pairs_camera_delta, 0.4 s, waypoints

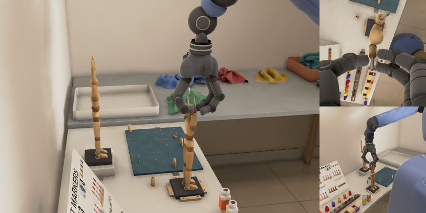R 105 17 1040, -3 92 39, 94 -11 33, 13, tips 0 -18 158, 15 17 160, -15 17 160. Camera 709, 2 -92 -39

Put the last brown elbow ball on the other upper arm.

position x=-1 y=-65 z=-1 rotation rx=+0.3 ry=-2.3 rz=-1.2 thumb thumb_x=+0 thumb_y=+0 thumb_z=+0 index index_x=+0 index_y=+0 index_z=+0 middle middle_x=+0 middle_y=+0 middle_z=+0
